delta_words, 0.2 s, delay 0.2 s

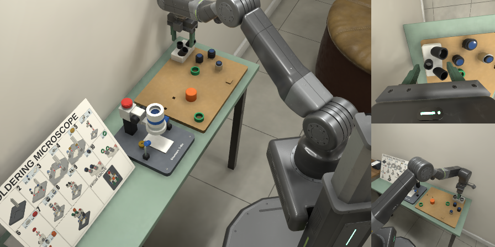R -19 1163 1398, 0 100 0, 87 0 -50, 70. Base. Camera 1236, -1 77 64, 100 1 0

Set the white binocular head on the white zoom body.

R down 47 B500500500
